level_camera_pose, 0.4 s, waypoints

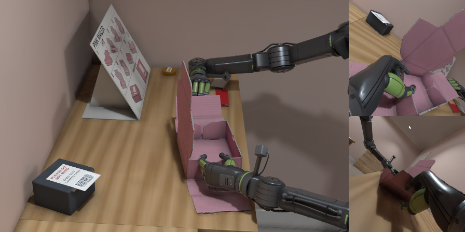R 112 817 1557, -7 63 -77, 7 -77 -64, 19, tips 15 23 124, 15 71 126, 6 43 75, -10 40 66, -21 39 59. L 125 807 1242, -12 17 98, 99 -2 13, 20, tips 19 -21 124, 18 -69 125, 6 -43 73, -10 -41 65, -21 -39 59. Base. Camera 872, 1 48 88, 100 -3 0
R528704639493563423507423436019t500500500i500500500m500500500r500500500l500500500 L531702560488517598599498513020t500500500i500500500m500500500r500500500l500500500 B500500500

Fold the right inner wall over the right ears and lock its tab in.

R531697621493563423507423436019m500500499l499500500 L532705560489517598599495512027t496503500i498493501
